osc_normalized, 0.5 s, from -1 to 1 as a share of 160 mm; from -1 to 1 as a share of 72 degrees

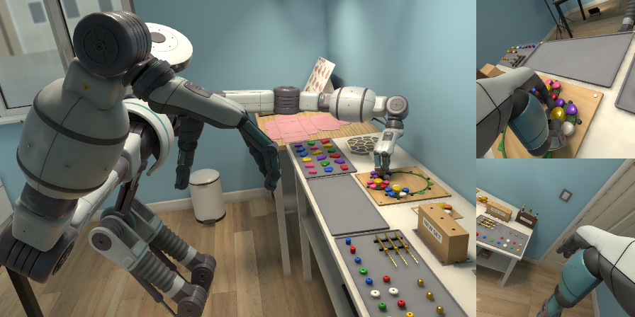R 476 -703 1300, 0 0 -100, 100 0 0, 119, tips 21 -14 152, 30 130 154, 6 130 155. L 877 157 877, 0 0 -100, 41 91 0, 12, tips 25 -35 133, 26 -79 135, 9 -56 79. Camera 611 -1231 1546, -19 91 -37, 98 15 -13

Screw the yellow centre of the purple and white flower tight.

[0.000, 0.000, 0.000, 0.000, 0.000, 0.000, -1.00, 0.000, 0.000, 0.000, 0.000, 0.000, 0.000, 0.000, 0.000, 0.000, -0.004, 0.012, 0.025, -0.001, 0.000, 0.090, 0.77, 0.004, 0.068, 0.026, -0.011, -0.060, 0.020, 0.000, 0.000, 0.000]
